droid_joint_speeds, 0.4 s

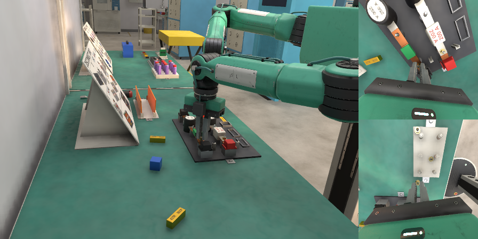R joints 100 54 -112 123 -94 75 -33, 472 -239 855, 1 0 -100, -98 -21 -1, 9. L joints 83 28 -91 94 84 -86 114, 601 90 853, 0 0 -100, -75 67 0, 9. Torso joints 570. Base. Camera 863 861 1229, -22 -90 -38, -97 22 4

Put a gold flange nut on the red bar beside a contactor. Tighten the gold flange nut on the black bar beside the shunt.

[0.07, -0.32, 0.06, -0.14, 0.17, 0.02, -1.57, 1.00, 0.04, -0.01, -0.06, 0.01, 0.01, 0.02, -2.05, 1.00, -0.002, 0.000, 0.000, 0.000]
